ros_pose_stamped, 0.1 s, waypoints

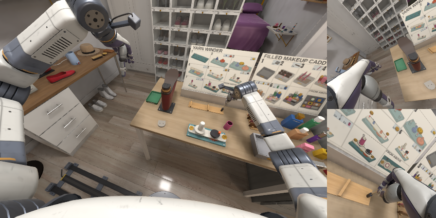R 684 -384 98, 6 -2 -100, 92 -38 6, 0, tips 15 41 124, 17 52 125, 6 44 70, -10 40 62, -21 39 56. L 565 191 385, 0 0 -100, -100 0 0, 96, tips 15 12 123, 21 -106 124, 4 -106 125, -13 -107 122, -28 -104 102. Base. Camera 128 6 613, 67 5 -74, 7 -100 0
right_pose: {position: {x: 0.6841, y: -0.3841, z: 0.0978}, orientation: {x: 0.831, y: 0.555, z: 0.018, w: 0.026}}
right_gripper: {position: 0.0000}
right_thumb: {thumb_x: 0.0148, thumb_y: 0.0409, thumb_z: 0.1237}
right_index: {index_x: 0.0166, index_y: 0.0518, index_z: 0.1248}
right_middle: {middle_x: 0.0060, middle_y: 0.0439, middle_z: 0.0698}
right_ring: {ring_x: -0.0096, ring_y: 0.0400, ring_z: 0.0620}
right_little: {little_x: -0.0206, little_y: 0.0392, little_z: 0.0559}
left_pose: {position: {x: 0.5650, y: 0.1912, z: 0.3854}, orientation: {x: 0.707, y: -0.707, z: 0.000, w: 0.000}}
left_gripper: {position: 0.0960}
left_thumb: {thumb_x: 0.0151, thumb_y: 0.0120, thumb_z: 0.1231}
left_index: {index_x: 0.0211, index_y: -0.1057, index_z: 0.1242}
left_middle: {middle_x: 0.0040, middle_y: -0.1062, middle_z: 0.1253}
left_ring: {ring_x: -0.0125, ring_y: -0.1069, ring_z: 0.1215}
left_little: {little_x: -0.0281, little_y: -0.1044, little_z: 0.1022}
base: {forward: 0.0000, left: 0.0000, turn_left: 0.000}

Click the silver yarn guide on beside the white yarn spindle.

right_pose: {position: {x: 0.6696, y: -0.3643, z: 0.1305}, orientation: {x: 0.830, y: 0.557, z: 0.016, w: 0.025}}
right_thumb: {thumb_x: 0.0160, thumb_y: 0.0528, thumb_z: 0.1192}
right_index: {index_x: 0.0184, index_y: 0.0409, index_z: 0.1203}
right_middle: {middle_x: 0.0060, middle_y: 0.0439, middle_z: 0.0649}
right_ring: {ring_x: -0.0096, ring_y: 0.0408, ring_z: 0.0573}
right_little: {little_x: -0.0210, little_y: 0.0403, little_z: 0.0526}
left_pose: {position: {x: 0.5654, y: 0.1913, z: 0.3854}, orientation: {x: 0.707, y: -0.707, z: 0.000, w: 0.000}}
base: {forward: 0.0000, left: -0.0001, turn_left: 0.000}
